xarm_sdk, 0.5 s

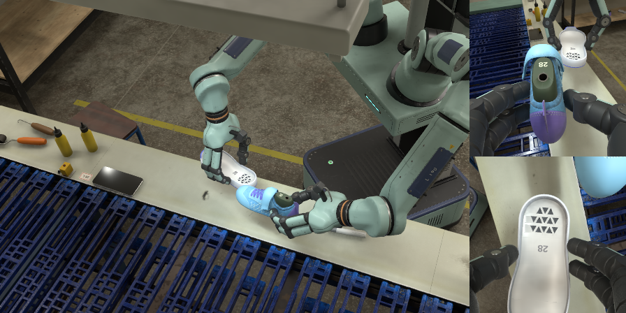R 684 221 127, -1 20 -98, 89 46 8, 61, tips 0 -48 176, 15 33 178, -15 38 178. L 615 432 166, 52 -70 -49, -81 -58 -3, 34, tips 0 28 175, 15 -28 177, -15 -29 177. Camera 918 1182 1302, -17 -64 -75, -93 36 -10
right.set_servo_cartesian([684.5, 220.9, 127.0, 175.2, -10.8, 118.2])
right.set_gripper_position(342)
right.move_thumb(0.0, -48.3, 176.4)
right.move_index(15.2, 32.9, 177.9)
right.move_middle(-15.2, 38.1, 177.7)
left.set_servo_cartesian([614.6, 432.0, 165.8, -176.0, -60.7, -58.0])
left.set_gripper_position(192)
left.move_thumb(0.0, 28.4, 175.1)
left.move_index(15.2, -27.8, 177.4)
left.move_middle(-15.2, -29.3, 176.9)

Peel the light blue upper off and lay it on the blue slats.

right.set_servo_cartesian([684.4, 220.6, 127.2, 175.2, -10.8, 118.2])
right.set_gripper_position(261)
right.move_thumb(0.0, -22.5, 171.4)
right.move_index(15.2, 14.3, 172.9)
right.move_middle(-15.2, 20.9, 173.7)
left.set_servo_cartesian([661.4, 497.5, 77.1, -177.3, -60.5, -45.5])
left.set_gripper_position(110)
left.move_thumb(0.0, 9.2, 168.0)
left.move_index(15.2, -13.0, 172.7)
left.move_middle(-15.2, -13.7, 172.4)
